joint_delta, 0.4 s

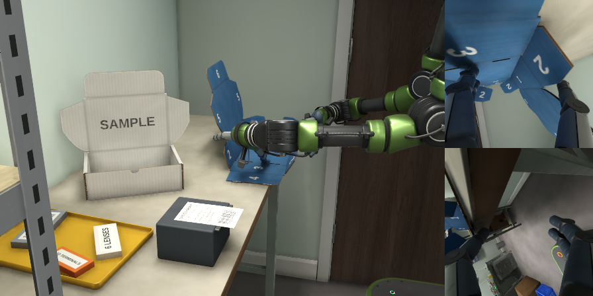R joints 35 0 71 91 -87 71, 503 -250 748, 47 61 -64, -40 -50 -77, 100, tips 0 -59 145, 12 58 146, -12 58 147. L joints 9 8 80 75 -41 153, 645 128 850, 33 -78 -53, 93 16 34, 126, tips 0 75 146, 12 -73 148, -12 -74 147. Torso joints 616. Base. Camera 371 1319 1279, 25 -91 -33, -96 -27 0

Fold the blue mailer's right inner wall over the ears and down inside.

R464472675436559714501t500500500i500500500m500500500 L495494487542510437500t500500500i500484492m500500500 T499 B500500500
